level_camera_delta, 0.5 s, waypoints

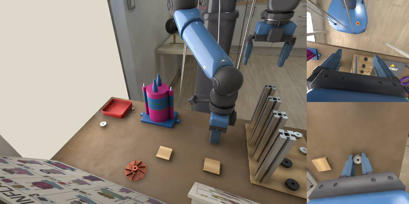R 177 446 369, 0 100 0, 36 0 93, 23. L 360 249 524, 0 100 0, 93 0 -36, 94. Base. Camera 462, -5 60 80, 100 8 0

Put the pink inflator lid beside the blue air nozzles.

R500501500500500500515 L500500500 B500500500
